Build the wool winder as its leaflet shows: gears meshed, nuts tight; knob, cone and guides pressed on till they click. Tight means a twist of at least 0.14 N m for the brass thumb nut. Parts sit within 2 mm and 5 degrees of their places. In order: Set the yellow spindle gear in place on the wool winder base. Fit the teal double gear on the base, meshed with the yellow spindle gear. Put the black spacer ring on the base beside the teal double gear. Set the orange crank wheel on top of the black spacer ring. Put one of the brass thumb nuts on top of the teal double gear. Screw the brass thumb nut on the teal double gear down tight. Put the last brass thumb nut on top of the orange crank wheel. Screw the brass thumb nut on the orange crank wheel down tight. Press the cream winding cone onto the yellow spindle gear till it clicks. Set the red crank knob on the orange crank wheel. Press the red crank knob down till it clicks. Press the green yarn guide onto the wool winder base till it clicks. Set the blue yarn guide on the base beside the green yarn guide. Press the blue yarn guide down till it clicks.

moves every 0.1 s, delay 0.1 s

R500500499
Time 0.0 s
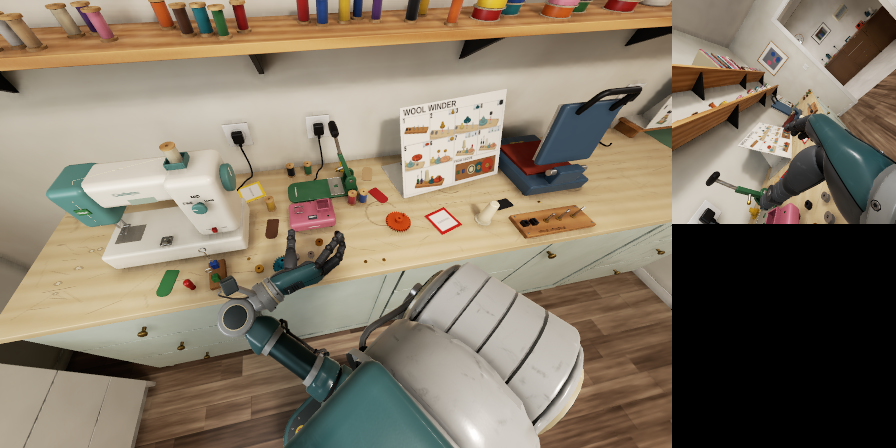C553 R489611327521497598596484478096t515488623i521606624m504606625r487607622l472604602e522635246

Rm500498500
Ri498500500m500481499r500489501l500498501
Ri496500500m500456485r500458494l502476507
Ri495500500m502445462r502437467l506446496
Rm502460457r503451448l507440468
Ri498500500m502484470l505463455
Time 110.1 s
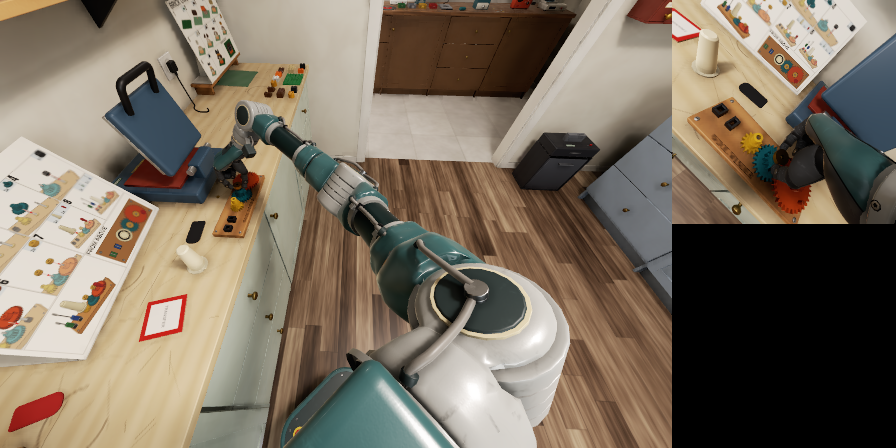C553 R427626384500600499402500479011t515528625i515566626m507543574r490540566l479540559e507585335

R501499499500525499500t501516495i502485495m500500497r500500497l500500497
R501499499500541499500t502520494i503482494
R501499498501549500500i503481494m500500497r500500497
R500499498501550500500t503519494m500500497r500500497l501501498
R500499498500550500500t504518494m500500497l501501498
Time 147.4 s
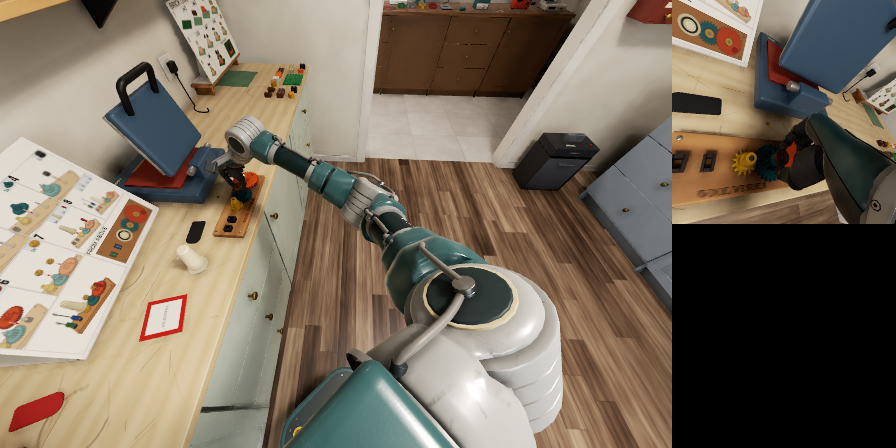C553 R427627383501600499414501551010t510530624i517566625m506545563r490541557l478541551e519593334

R500499499500492500500
R500500498500480500500
R500500498500467500500t505502500i498501500m500498509r500499507l501498506
R500499499500470500500t505505500i498498500m500498512r500499509l501498509
R500499499500482501500
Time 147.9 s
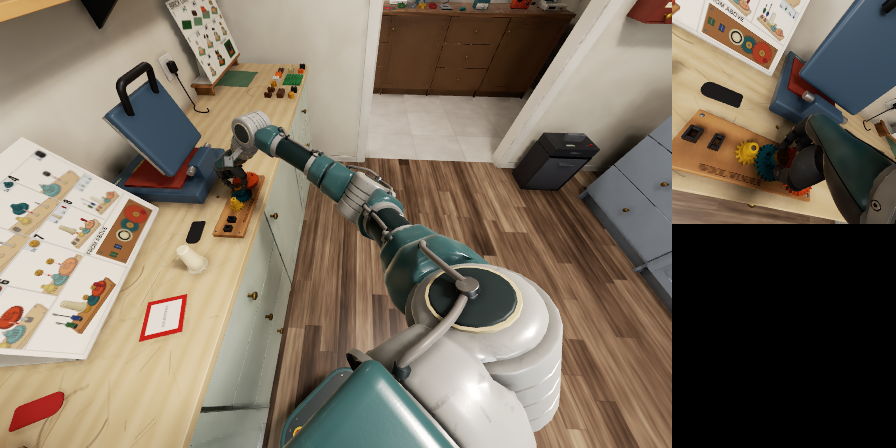C553 R427627383501600499401501515011t514529624i516567625m506543570r490540563l479539557e516590335

R500499498500491501500t501499500i499497500m500501504
R499499498500493500500i500496500
R499499498500498499500t501511497i501491498m500501499r500500499l500500499
R500499498500504500500t503527491i504478492m500500497r500500497l500500497
R501499498500510500500t505540482i506468484m500500497
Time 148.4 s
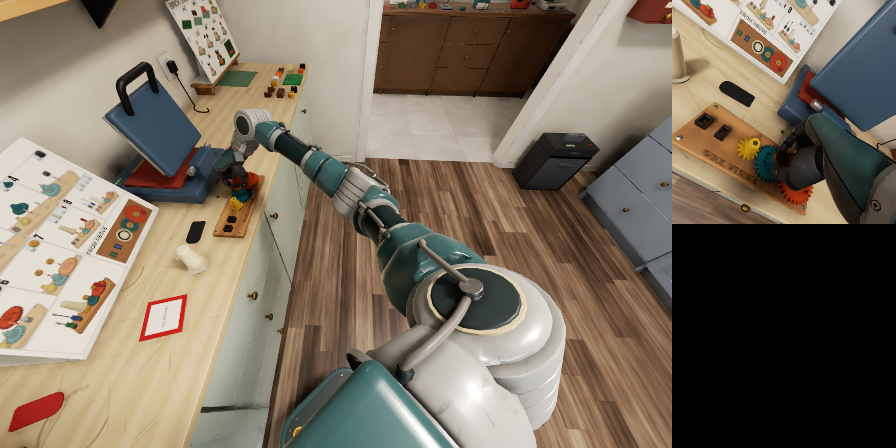C553 R427627383501600499400501508008t515530624i515563625m506544573r490540565l479539559e515589336

R500499498500513500500i506467483m500500497r500500497l501500497
R500499498501515500500t505538482i506466483m500500497r500500497
R500499498501516500500m500500497l501500498
R500499499500516500500m500500497r500500497l500500498e505502500
R500499499500516500500
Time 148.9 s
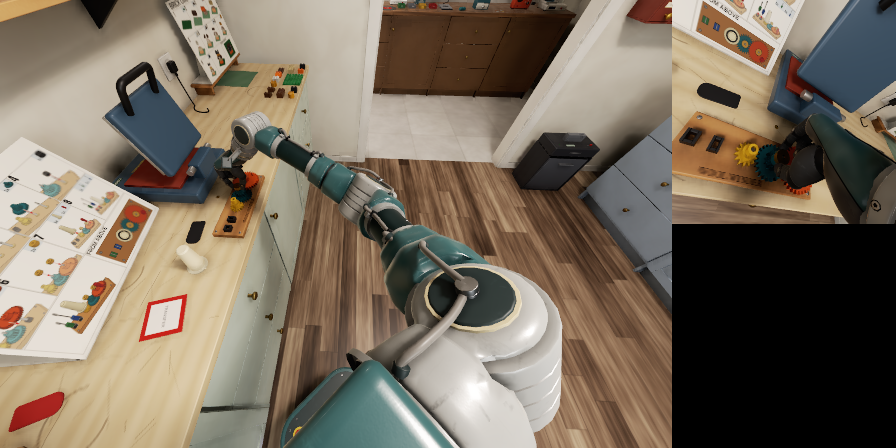C553 R427627383501600499406501534006t511532624i516563625m506544568r490540560l479540555e518591335

R500499500500516500500t510538482m500500497r500501497l500500498
R500499500500516500500
R500498500501511500500t513538481m500500497l500501498
R501498500501505500500r499501498
Rt516538481m500501498
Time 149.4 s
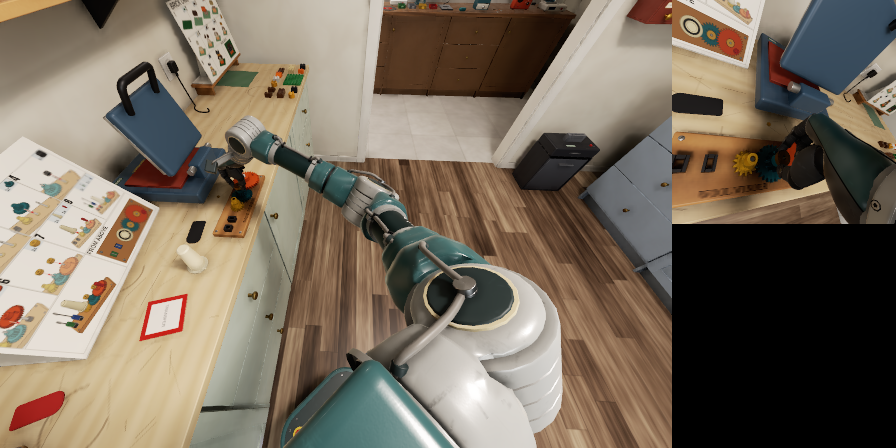C553 R426627383500600499415501553006t507532623i517562625m507544564r490541557l479540552e520593335

hold
Rt515533486i504472487r500501500l500501499
R501497500t506514496i501488496
R501496500500500499500t499500500i500501500m500499501r500499500l500500501
Rt500499500r500499500l500499501
Rt500498500i500501500
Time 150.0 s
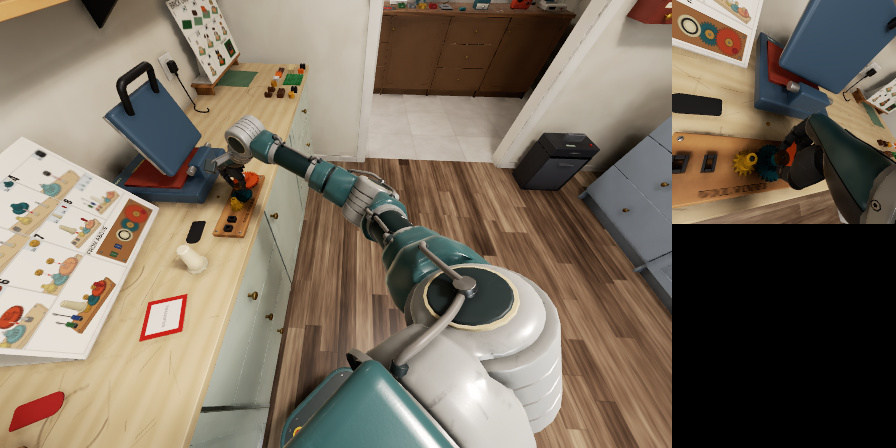C553 R427626383501600499415501553009t507530624i517564625m507544564r490541557l478541552e519592335

Rt500498500i500501500
R500498499t500495500i500503500
R500491498t504492500i499508500m500500505r500500502l501500502
R500483497t505497501i498504500m500500506r500499506
R500477491t505495500i499507500m500500506l501499505
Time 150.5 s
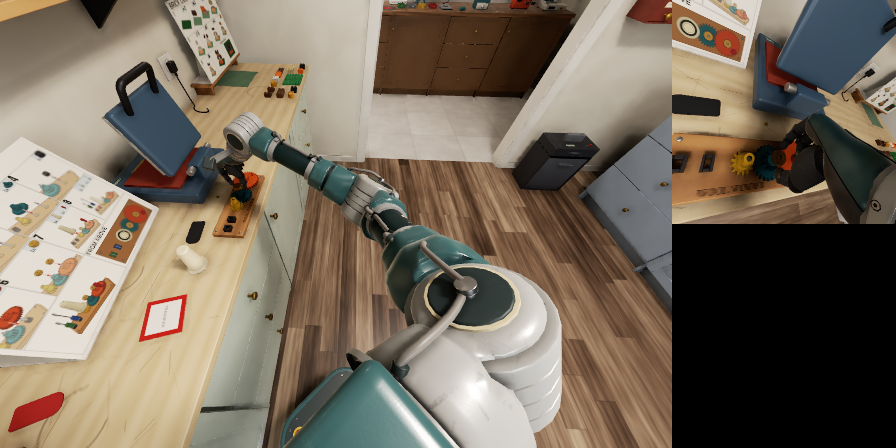C553 R427623383501600499415501553019t511524624i516571625m507544568r490541559l478540554e519591335

R500476483500499500500t503496500i499504500m500500505
R500478475500496500500t503496500i500502500m500500504r500500502l500500503
R500481472500494500500r500500502l500500502
R500488479500495500500r500500502l500500502
R500495490m500500501r500500502
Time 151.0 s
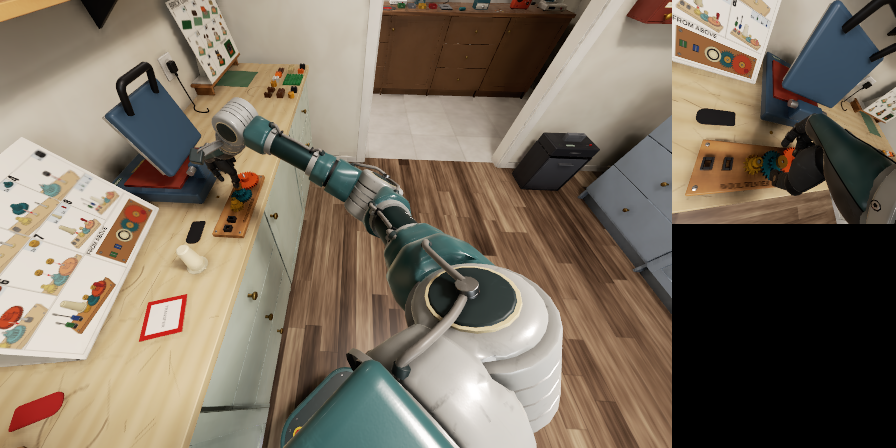C553 R426613373500600499412501548024t515519624i515574625m507544573r490540564l478539558e521590336

Rr500500502
hold
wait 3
R499499499
hold
hold
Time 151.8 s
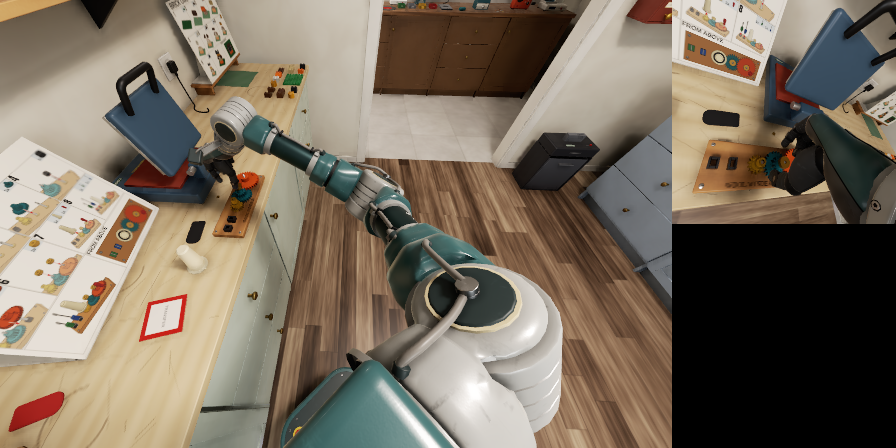C553 R426613373501600499412501547024t515519624i515574625m507544574r490540566l478540559e521590336

hold
B499501501
B497502507
B494505516
B489508526
B485512535
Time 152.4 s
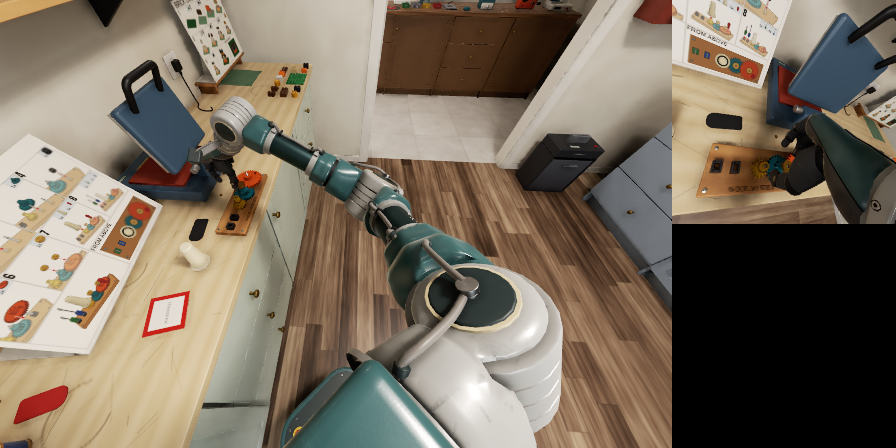C553 R426613372500600499412501547024t515519624i515574625m507544574r490540566l478540559e520590335

B481514544
R500499498 B478517552
B475519559
B472520566
B470521571
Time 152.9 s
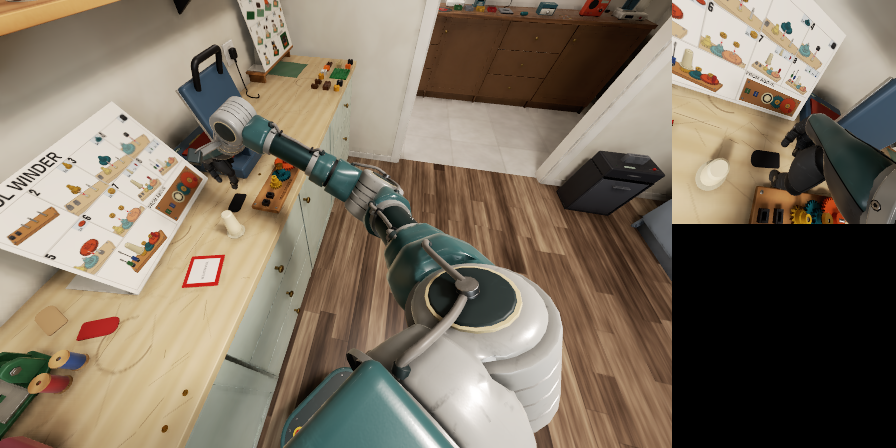C553 R426613372501600499412501547024t515519624i515574625m507544574r490540566l478540559e518590334

B468523576
B466524579
B464525582
B464525584
B464525584
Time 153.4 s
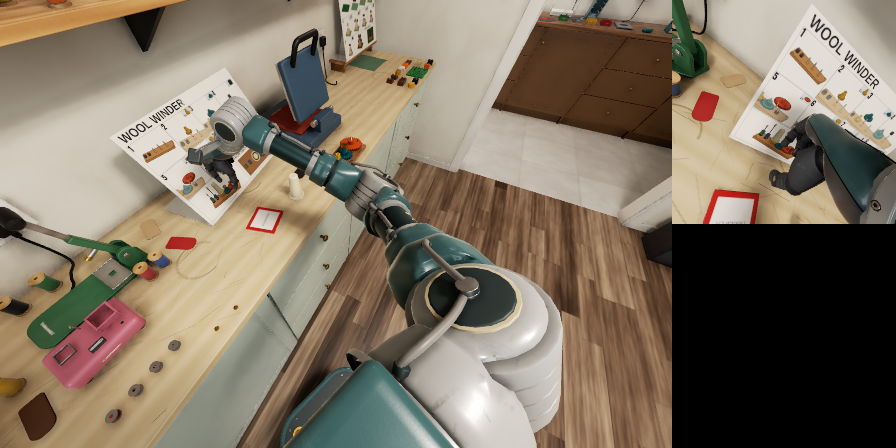C553 R426613373501600499412501547024t515519624i515574625m507544574r490540566l478540559e518590334

B465525583
B465524580
B467523578
B468522574
B471521568
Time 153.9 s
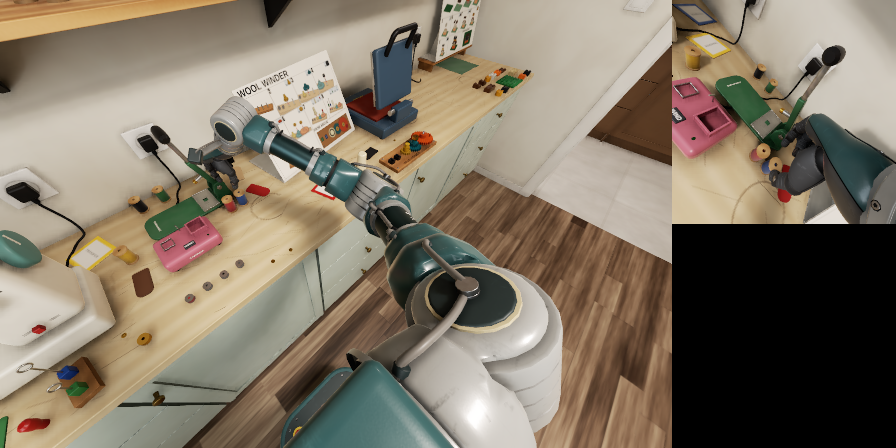C553 R427612373501600499412501547024t515519624i515574625m507544574r490540566l478540559e518590335

B474519562
B477517555
B480515547
B484512539
B488509530
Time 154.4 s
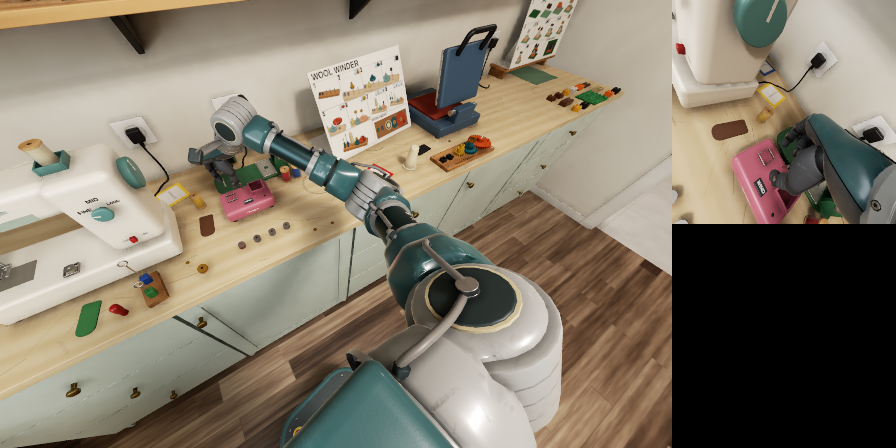C553 R426613373501600499412501547024t515519624i515574625m507544574r490540566l478540559e520590336

B492507521
B496504511
hold
hold
hold
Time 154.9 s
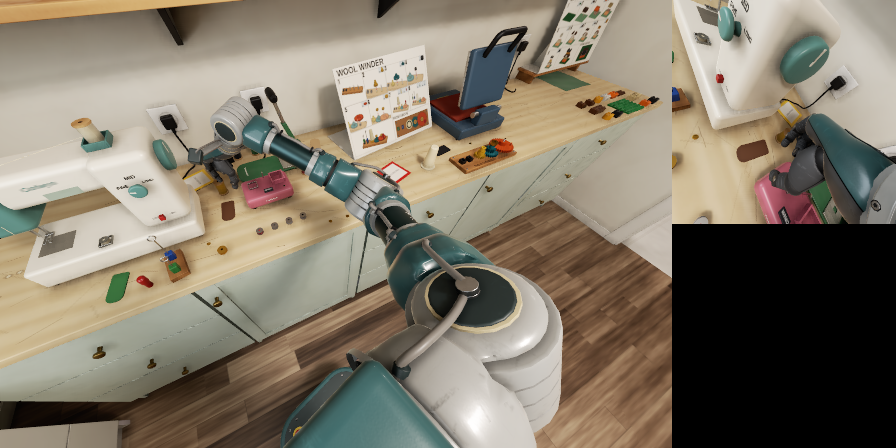C553 R426613373501600499412501547024t515519624i515574625m507544574r490540566l478540559e521590337

hold
hold
hold
hold
R499503488500499500500
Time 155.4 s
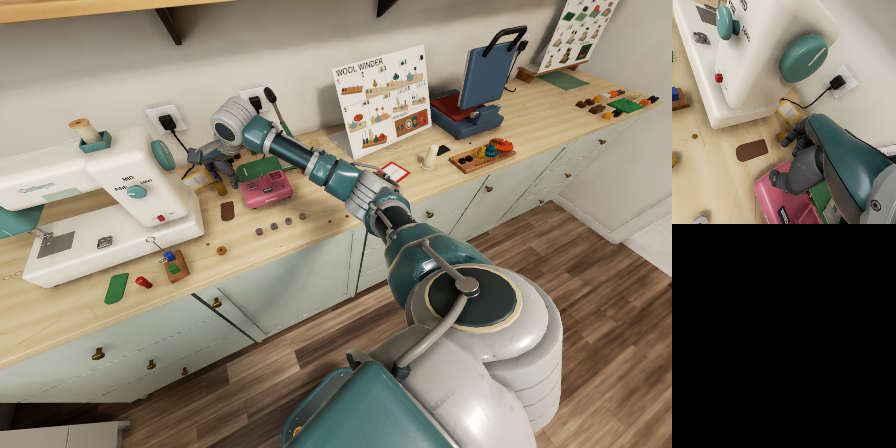C553 R426613373501600499412501547024t515519624i515574625m507544574r490540566l478540559e521590336

R499507475500497500500
R498511466501495500500
R498512461501495500500
R497514457500495500500
R497514455500494500500
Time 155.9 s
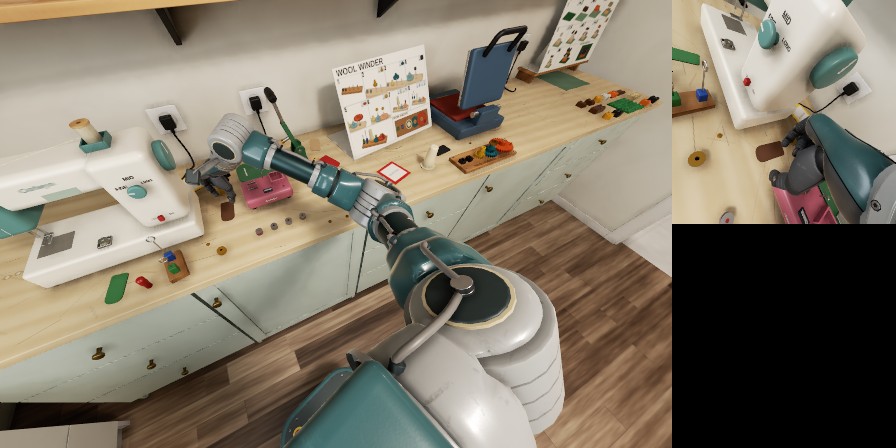C553 R425617358500600500409500541024t515519624i515574625m507544574r490540566l478540559e524596333

R497514457500494500500
R498512461500495500500
R498511466500496500500
R498509472500496500500
R499505483
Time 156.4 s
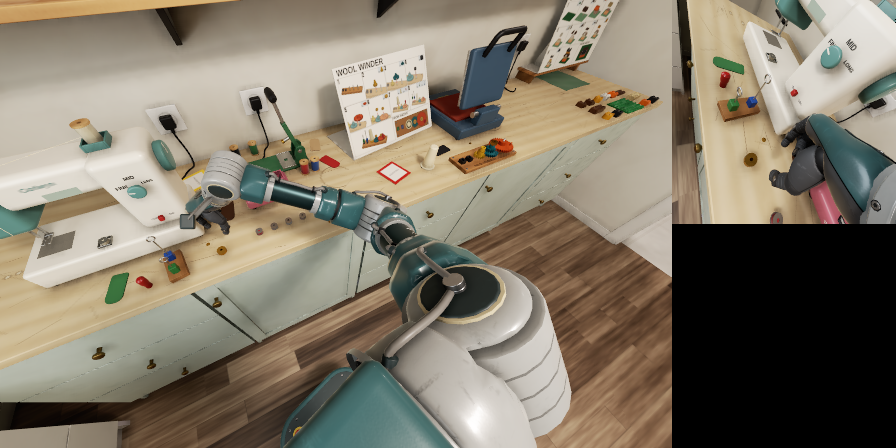C553 R424624338500600500406500533024t515519624i515574625m507544574r490540566l478540559e525602330

hold
hold
hold
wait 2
R500499500
hold
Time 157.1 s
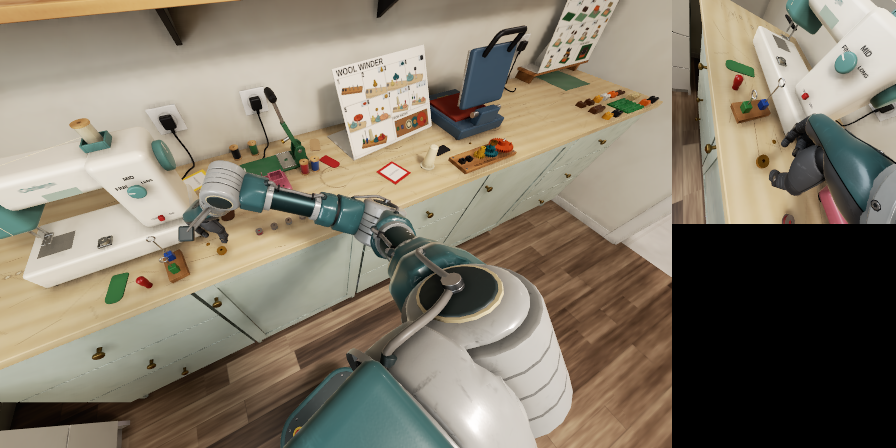C553 R424625336500600500405500531024t515519624i515574625m507544574r490540566l478540559e525602329

R500500500
R500500499
hold
R500501498
R499509496
R499518494
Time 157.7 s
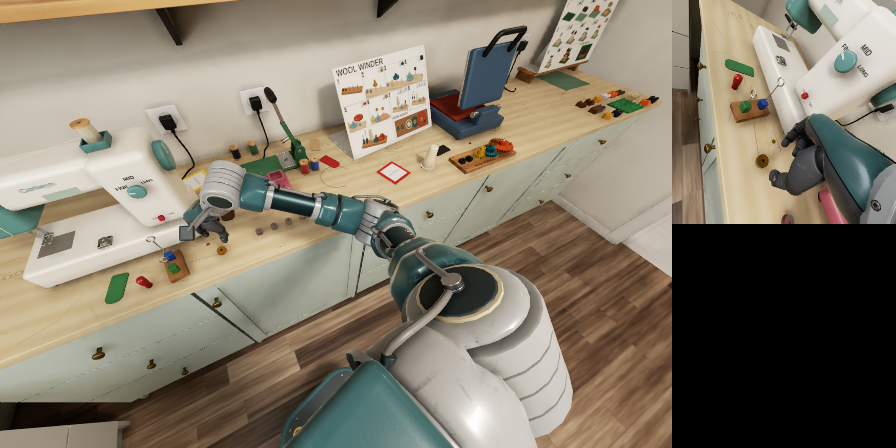C553 R424627336500600500405500531024t515519624i515574625m507544574r490540566l478540559e525603329

R499523494
R499523496
R499520498
R499516498t500503500i500497500
R500510498t500505500i500495500
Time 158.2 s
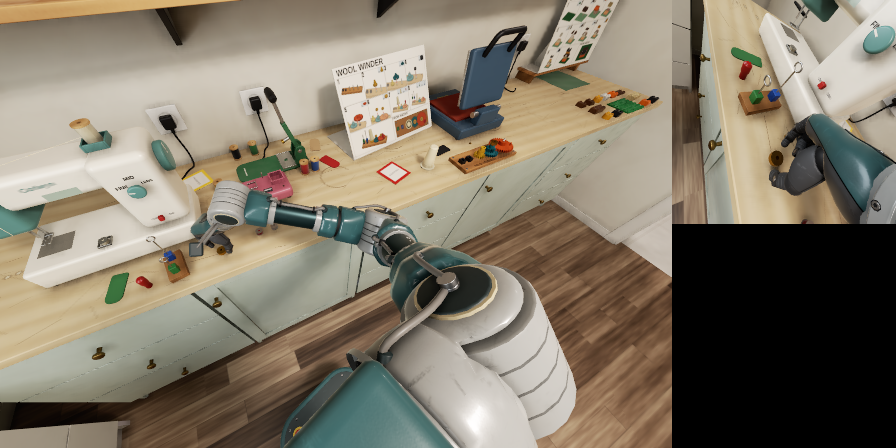C553 R424638335500600500405500531024t515520624i515574625m507544574r490540566l478540559e527607326

R500506498t500505500i500495500
Rt500504500i500495500
Rt500504500i500495500
Rt500504500i500495500
Rt500504500i500495500
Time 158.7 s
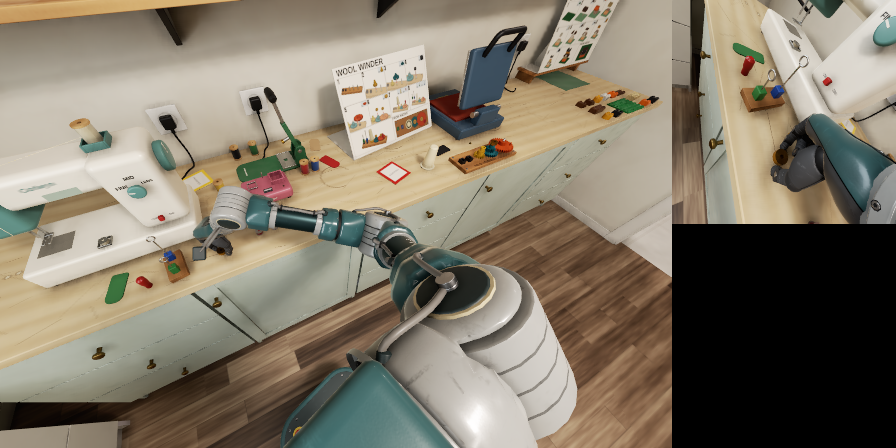C553 R424639334500600500405500531013t515527624i516566626m507544574r490540566l478540559e527608325

Rt500504500i500494500
R500500499t500502499i500496499
Rt501509498i501490497m500500498r500501498l501500499
Rt501516495i502485494m500500497r500500497l501500497
Rt502518495i503484495m500500497r500500497
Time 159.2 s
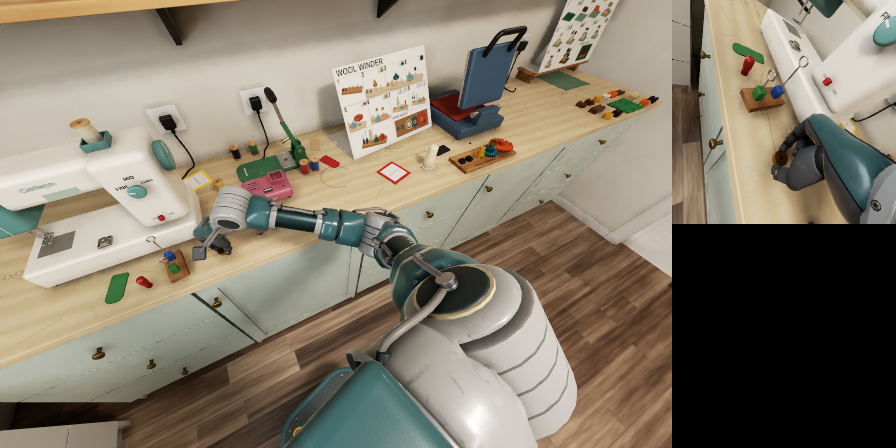C553 R424639335500600500405500531010t515528624i515562625m507544572r490540564l479540558e527608325

Rt502518495m500500497r500500497l501500497
R500498499m500500497r500500497
R500492499i502484495m500500497r500500497l500500498
R500485500500498500500m500500497r500500497l500500498
R499480503500495501500
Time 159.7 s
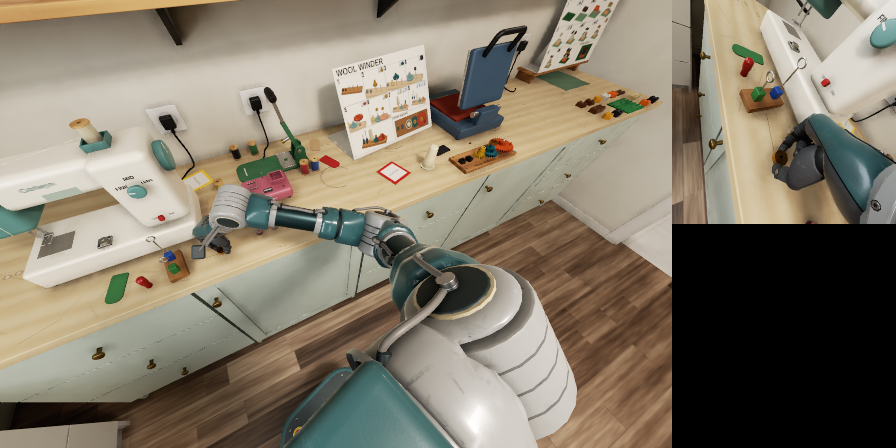C553 R424637335500600500405500530009t514529624i516562626m507544568r490540560l479540554e527607326

R499479510500491501500i502484494m500500497r500501497l500501498
R499478520499488500500
R499476529499486500500m500500497l500501498
R499473535500483500500
R500472538500482500500m500501498r499501499l500501499
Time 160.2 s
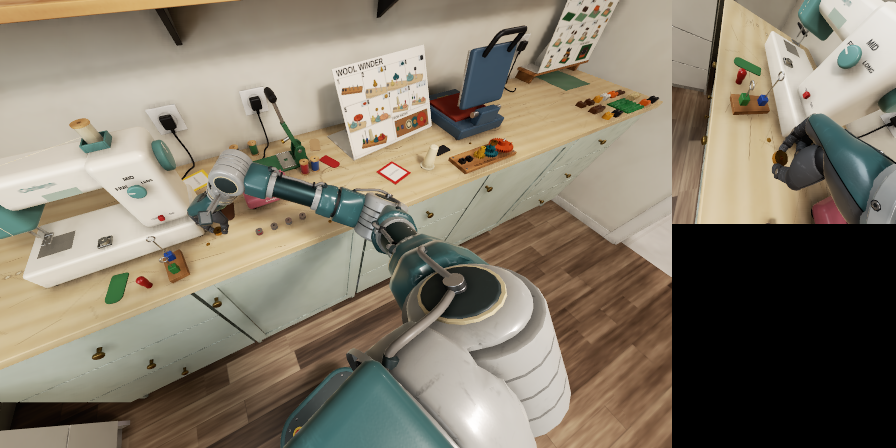C553 R423625347500600499400500508009t514529624i516562625m507544564r490541557l479541551e525597333

R501470540500482500500
R502471538501483500500
R501473533502486500500t503517495r500502499
R500478526502489500500
R500487514501493500500
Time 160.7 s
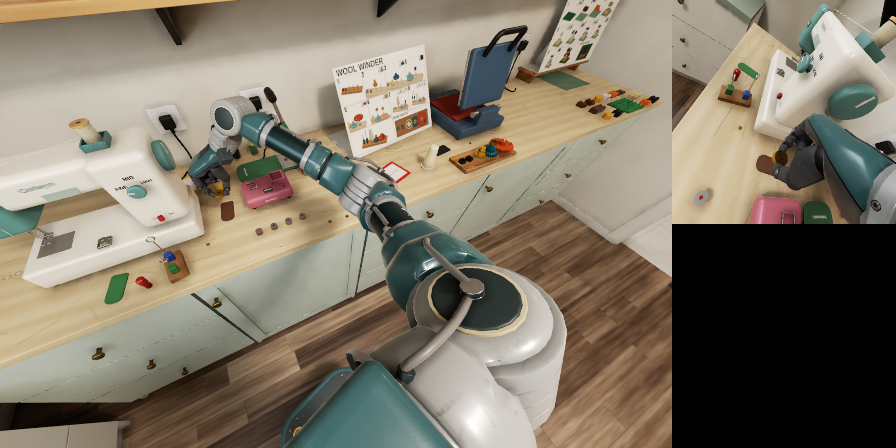C553 R424611366500600500402500481009t515529624i516562625m507545563r490543556l478542551e516585338

R500495504
hold
hold
hold
B502497495
B505493487
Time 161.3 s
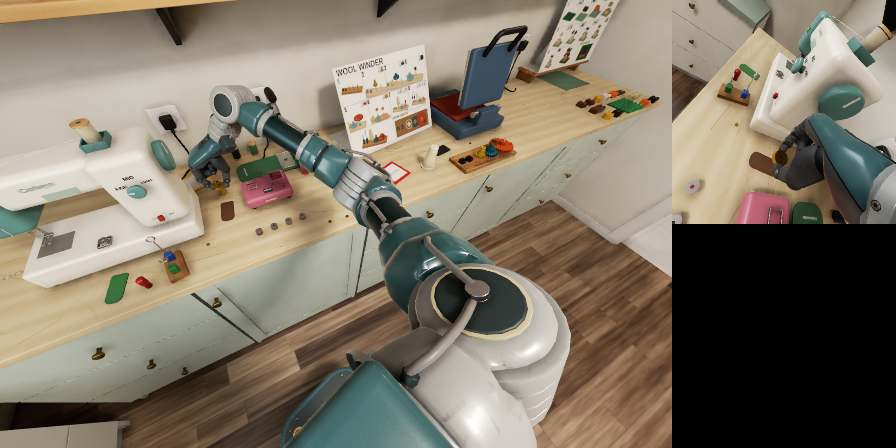C553 R424610367500600500402500478009t515529624i516562625m507545563r490543556l478542551e515583338

B509487476
B512481467
B515476458
B517471450
B520467442
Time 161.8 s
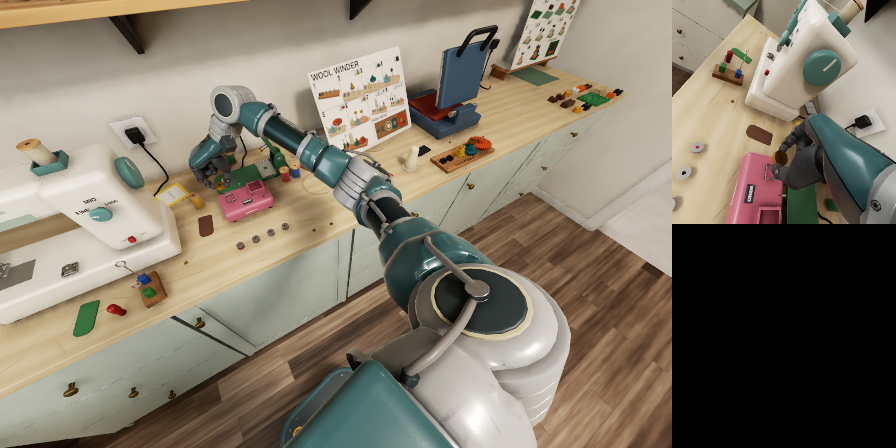C553 R424610368500600500402500478009t515529624i516562625m507545563r490543556l478542551e518583340

B522463436
Rt504518495i502485495 B524460430
B525457425
B526454420
B527453418
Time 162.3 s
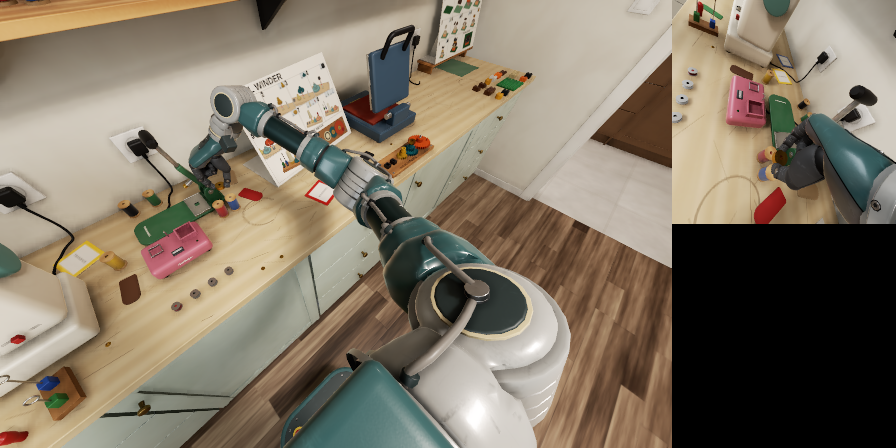C553 R424610367500600500402500478009t516529624i515562625m507545563r490543556l478542551e520583341

R501499498 B528452416
B528452416
B527452417
B526453419
Rt501517495 B526455422
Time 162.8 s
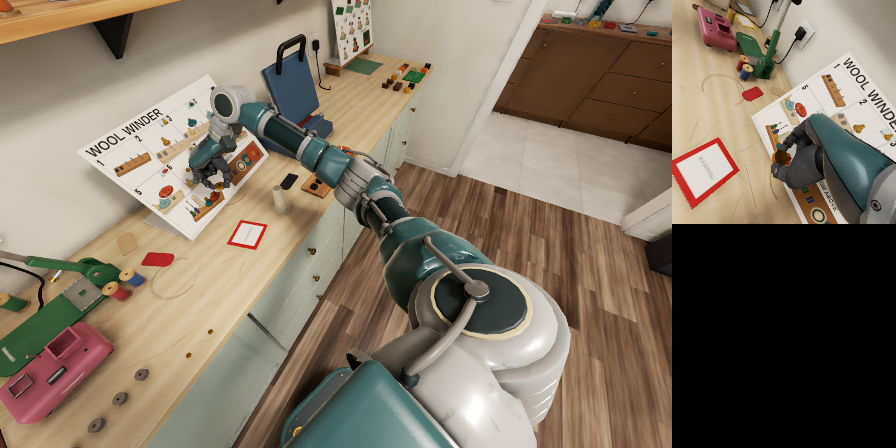C553 R424610367500600500402500478009t516529624i515562625m507545563r490543556l478542551e520584340

B525457426
B524461431
B521464438
B519469445
B517473452
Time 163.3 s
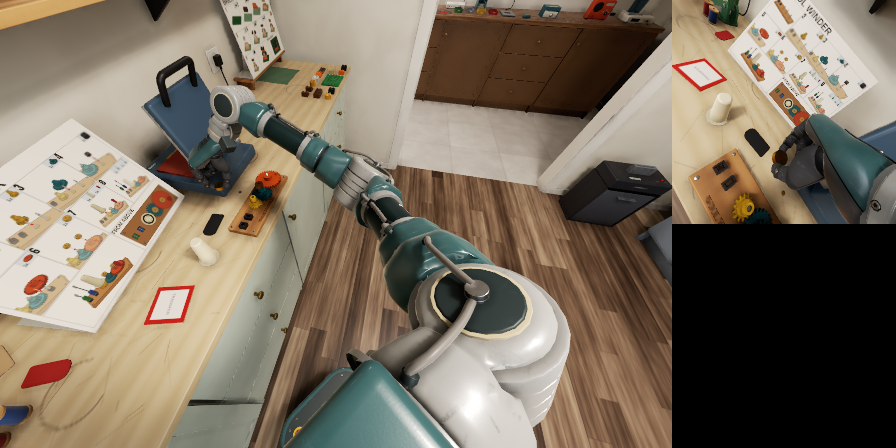C553 R424610367500600500402500478009t516529624i515562625m507545563r490543556l478542551e518584339

B514478460
B511483470
B507489480
B504494489
hold
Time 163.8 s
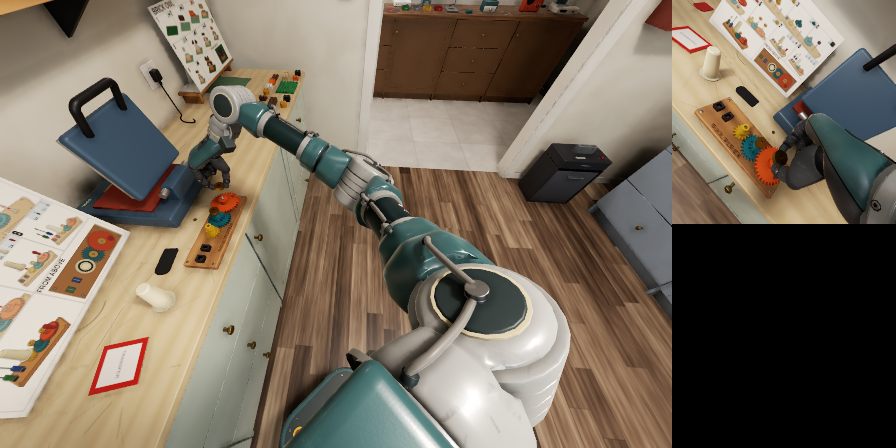C553 R423610367500600500402500478009t516529624i515562625m507545563r490543556l478542551e515584338

hold
hold
hold
hold
R491502506501496500500
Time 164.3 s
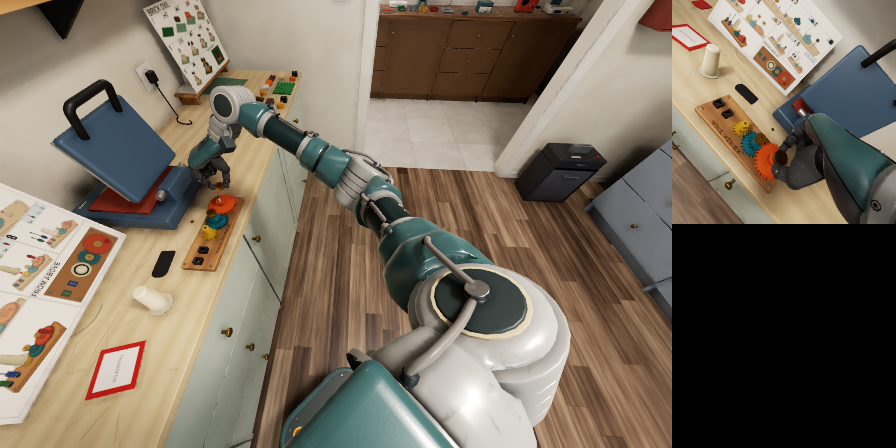C553 R424610367500600500402500478009t516529624i515562625m507545563r490543556l478542551e515584338

R481504514502492500500
R476508518501490500500
R478511518501489500500
R484512514500490500500
R491510508500492500500
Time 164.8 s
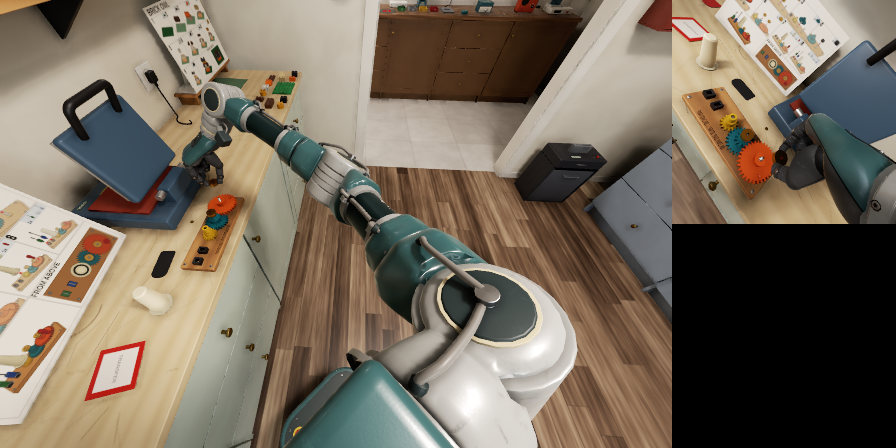C553 R414614375500600501407500463009t515529624i515562625m507545563r490543556l478542551e496574335

R494509505500494500500
R496509503500495500500
R498506499500497500500
hold
hold
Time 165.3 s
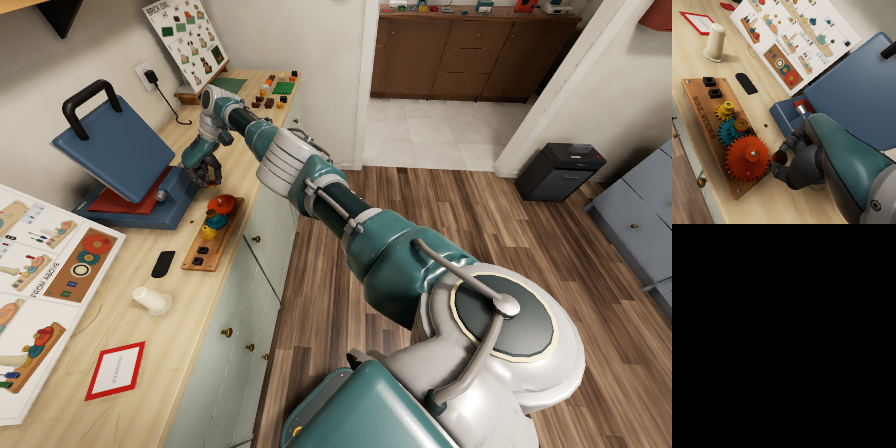C553 R412619379500600499411499455009t515529624i515562625m507545563r490543556l478542551e483563330

hold
hold
hold
R503499493
R507499488
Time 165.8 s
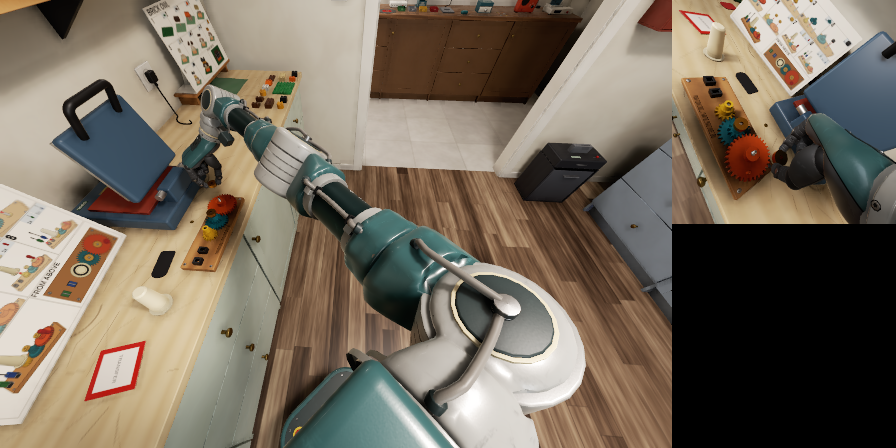C553 R412619378500600500411500455009t515529624i515562625m507545563r490543556l478542551e485566331

R511501486
R511502485500500500500
R509504484
R506507488t501517495
R502507493
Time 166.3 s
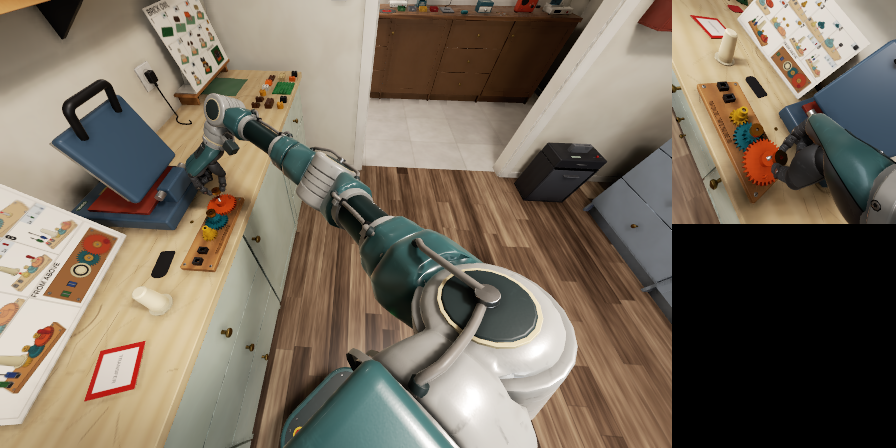C553 R416621372500600500411500455009t515529624i515562625m507545563r490543556l478542551e499579334

R499506497
R498504498500500499500
R498503499
R499503499500500500500
R500503498
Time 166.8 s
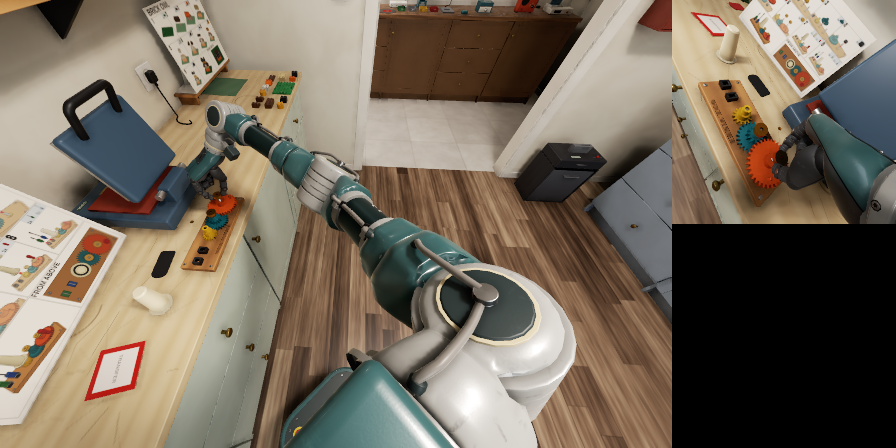C553 R415624372501600500411501455009t514530624i515562625m507545563r490543556l478542551e497580334

R501503498
R501503498
hold
hold
R502501496503500502500
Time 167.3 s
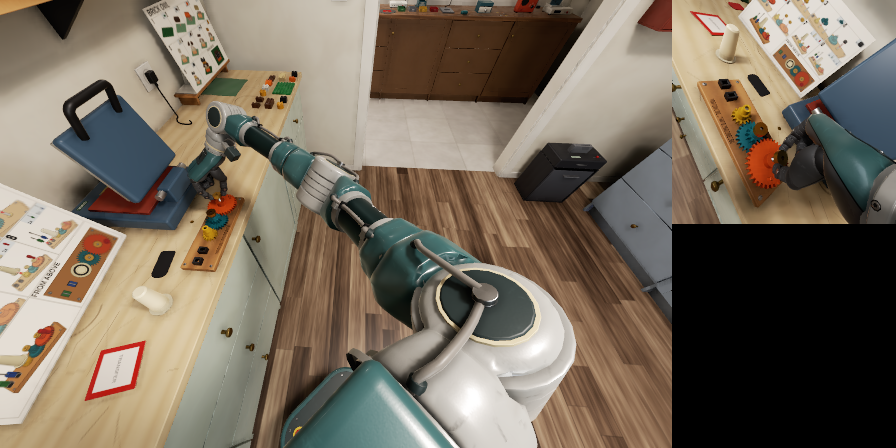C553 R415624372500600500411500455009t514530624i515563625m507545563r490543556l478542551e497580334

R502500495507500505500
R503500495509500507500
R502497495509500507500t504517495
R501498496
R500500497
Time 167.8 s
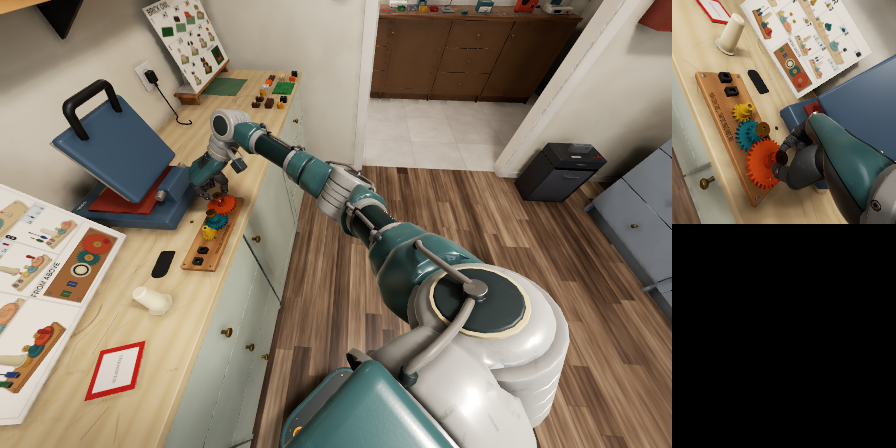C553 R416624370491599512411498455009t515529624i515563625m507545563r490543556l478542551e507587334

R500501498
R501500498
R502500499
R501500500
R500500500
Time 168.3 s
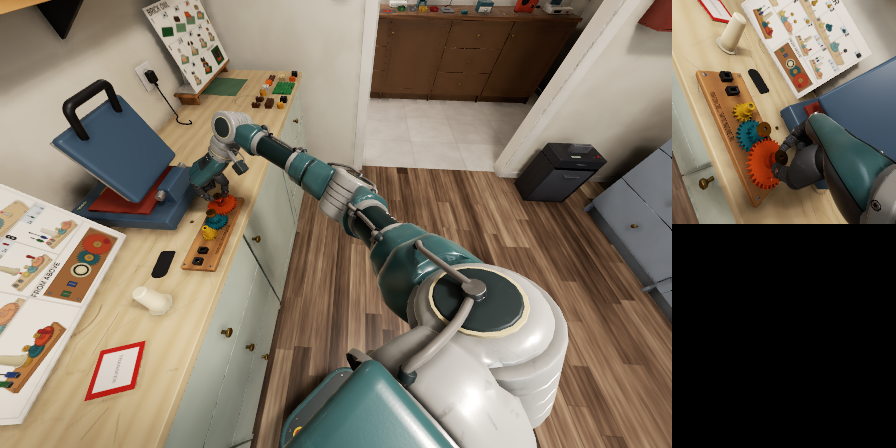C553 R416624371491599512411497455009t515530624i515563625m507545563r490543556l478542551e507588334

R499499499
R499500497
hold
hold
R501499499
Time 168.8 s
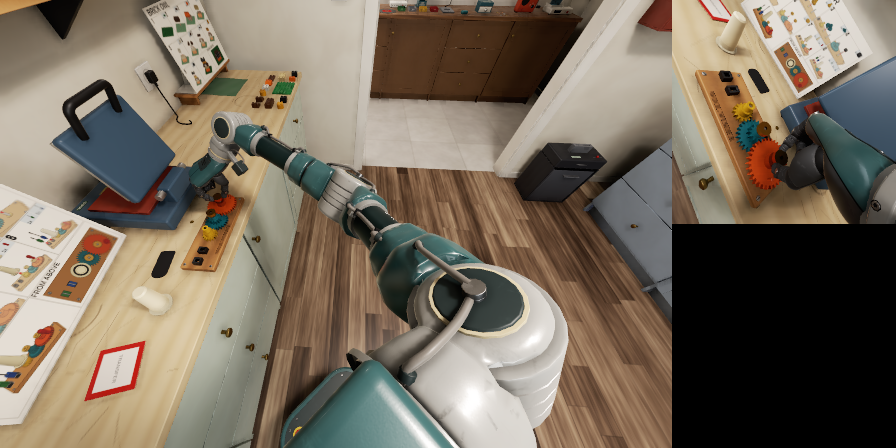C553 R416625370491599512411497455009t515530624i515563625m507545563r490543556l478542551e507588334

hold
hold
hold
hold
R500500498
R500500497t501517495
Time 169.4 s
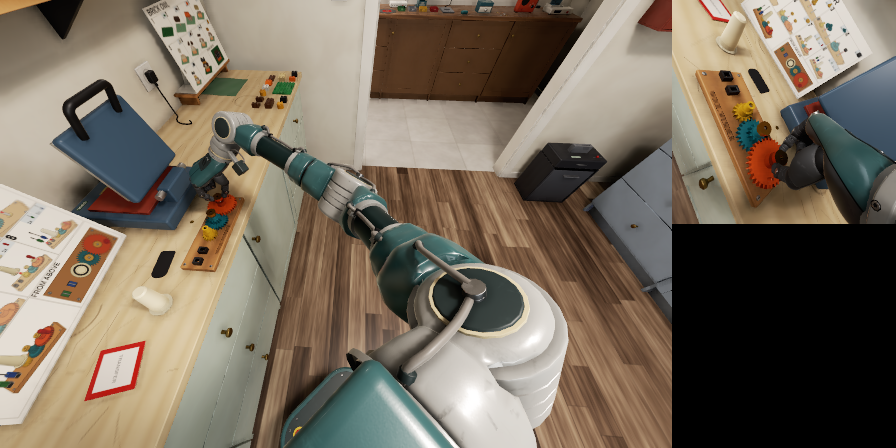C553 R416625371491599512411497455009t515530624i515563625m507545563r490543556l478542551e507588334

hold
hold
hold
hold
R500500498t502513496i502488496
R500500499t501504499i501496499
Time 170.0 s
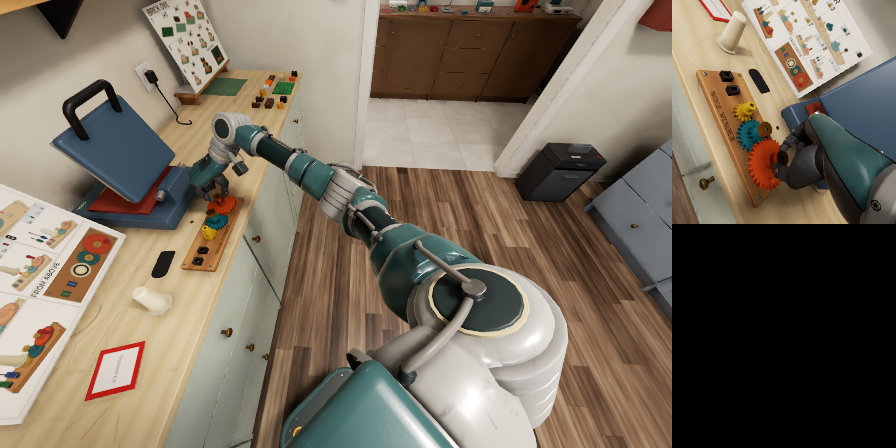C553 R416625370491599512411497455009t515530624i515563625m507545563r490543556l478542551e507588334

Rt500499500i500501500
Rt500499500i500501500
Rt500498500i500502500
Rt500498500i500502500
Rt500495500i500505500m500499502r500499501l500499501
Rt500497500m500499506r500499502
Rm500498507r500498506l501498505
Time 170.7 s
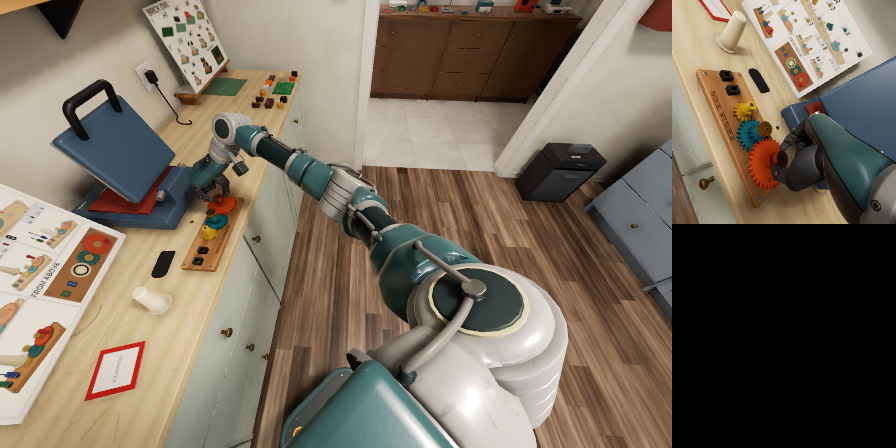C553 R416625370491599512411497455016t515525624i515568626m507544564r490542556l478541551e507588334

Rm499499507r500499504l501499504
Rm499500505r500499507l501498504
Rm500500502l501499503
R500499499m500501502r500499503
R500499500497500498500r500500502l500500502
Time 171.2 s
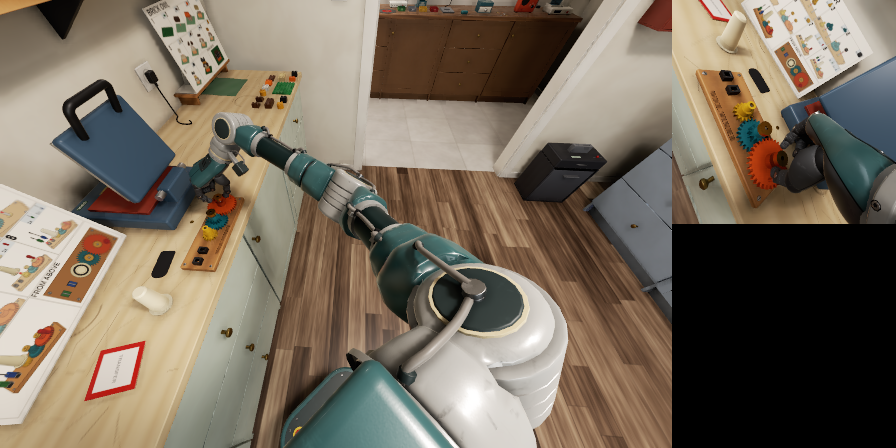C553 R416625370491599512411497455017t515524624i516570626m506543572r490540565l479539557e507588334

R499499501494500495500
R498499501492499494500m500500501
R499499500492499494500l500500501
R500499499495500496500
hold
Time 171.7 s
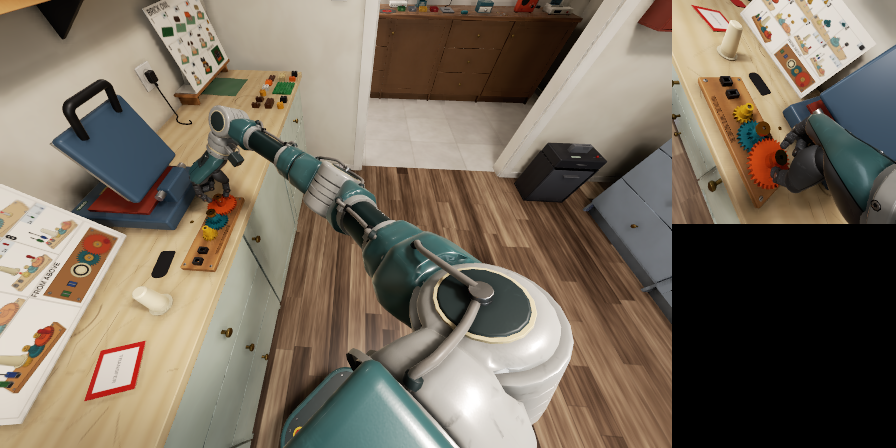C553 R416625371499600500411500455018t515524624i516570626m506543574r490540566l479539559e498581334

hold
Rt500503500i499497500
Rt500505500i499494500
Ri500494500
Rt500504500i500493500
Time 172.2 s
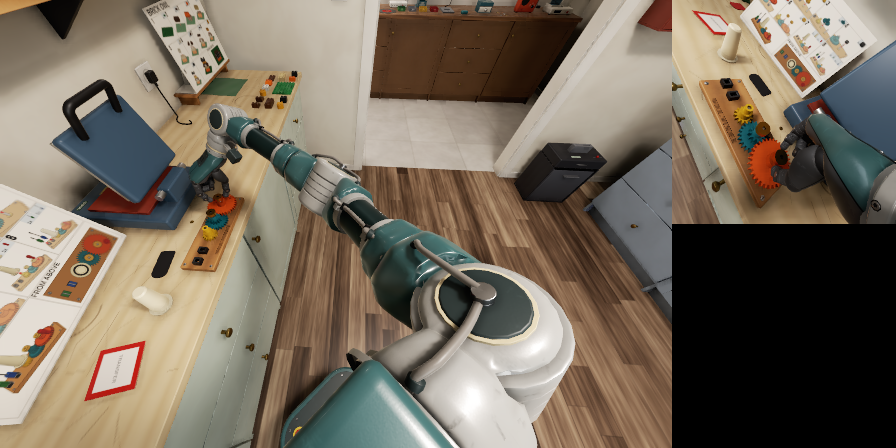C553 R416625371500600500411500455012t515527624i515567626m506543574r490540566l478539560e498581334

Rt500504500i501493500
Rt500501500i500497499
Rt501507498i502491497m500500499r500500499l500501499
Rt501514496i502486495m500500497r500500497l501500497
Rt502517495i503482494l501501497
Rm500500497r500500497
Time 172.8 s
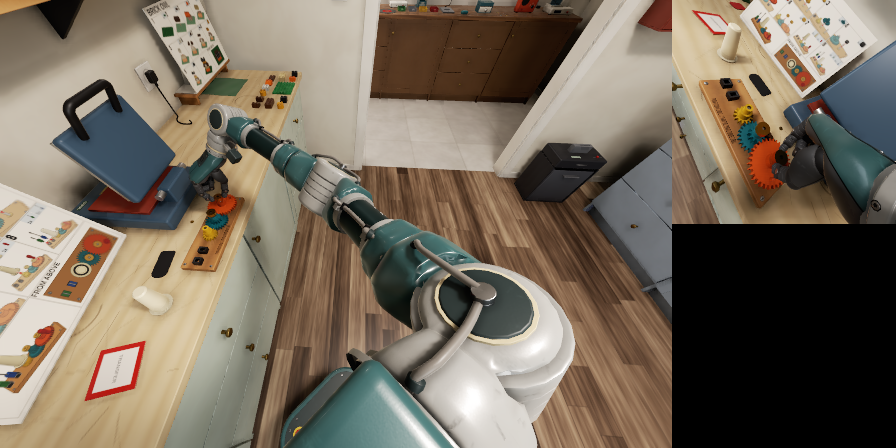C553 R416625371500600500411500455008t515530624i515563626m506544572r490540564l479539558e498581334

Rt501517495i503482494m500500497r500500497l501501498
Rm500500497r500500497l500500498
Rm500500497r500500497l500500498
Rt502518494i503481493m500500497r500500497l500500498
R501500499t502519494i504480493m500500497l500501498
